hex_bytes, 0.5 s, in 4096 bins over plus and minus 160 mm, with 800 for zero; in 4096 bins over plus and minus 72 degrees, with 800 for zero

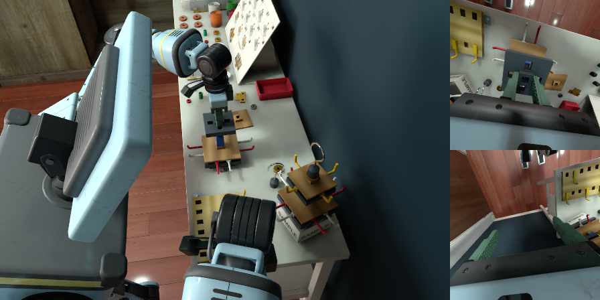R 13 655 266, 0 100 0, -13 0 99, 110. L -47 807 841, 1 100 0, -13 0 99, 27. Base. Camera 1837, -3 75 66, 100 3 0

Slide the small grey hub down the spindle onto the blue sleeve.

80080080080080080000080080386A800800800FFF800800800
